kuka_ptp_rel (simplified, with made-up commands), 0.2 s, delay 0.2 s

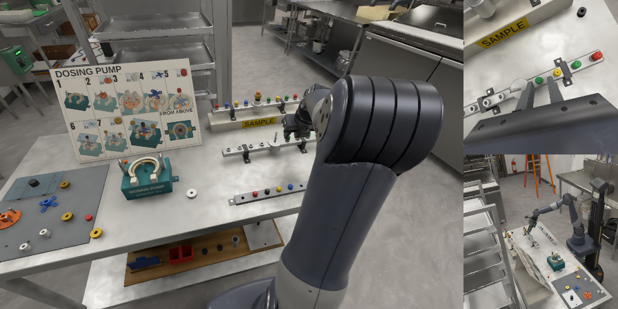R joints 28 24 84 14 46 152, 549 -215 81, 47 -6 -88, -12 -99 0, 28. Torso joints 372. Base. Camera 21 134 543, 71 -17 -69, -23 -97 0

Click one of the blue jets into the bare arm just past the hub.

PTP_REL {A1 4.92, A2 -3.50, A3 5.89, A4 1.27, A5 -2.73, A6 -1.63}
